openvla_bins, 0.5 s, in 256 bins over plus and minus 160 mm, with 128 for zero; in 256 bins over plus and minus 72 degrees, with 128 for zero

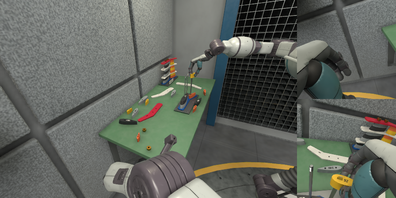R 374 -205 1094, -13 92 38, -53 -39 76, 14, tips 22 42 152, 34 77 154, 9 77 154. L -54 272 412, 13 73 67, 96 9 -28, 45, tips 21 -25 153, 33 -91 154, 9 -90 154. Base. Camera 1422, -8 -87 -49

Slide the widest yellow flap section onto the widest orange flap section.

133 189 163 128 128 128 1 128 128 128 128 128 128 128 128 128 128 128 128 128 128 128 97 128 128 128 128 128 128 128 128 128 128 128 128
